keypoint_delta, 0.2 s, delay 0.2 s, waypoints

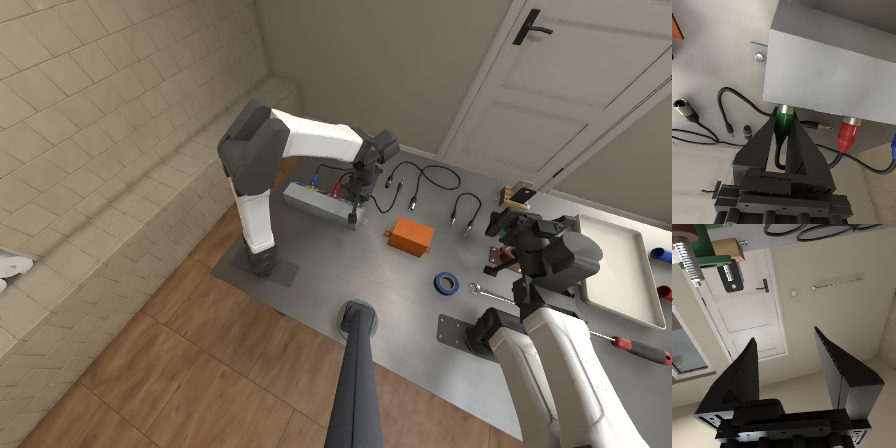R 446 485 311, 26 10 96, -97 4 25, 75. L 76 583 445, 13 93 34, -91 -2 41, 18. Camera 630, 0 85 52, 100 0 0

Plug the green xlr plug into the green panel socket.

R500500500 L501501498507498500489499508
